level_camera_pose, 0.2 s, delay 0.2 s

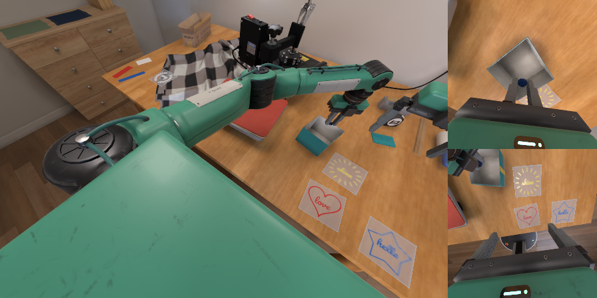R 431 292 214, 0 100 0, 78 0 -63, 110. L 462 481 444, 0 100 1, 99 0 -16, 21. Camera 630, 0 84 54, 100 0 0
R608573304500600500578500437110 L615620361500600501599500484021

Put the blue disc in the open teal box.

R608573303500600500578500437110 L615636361500600500599500487017
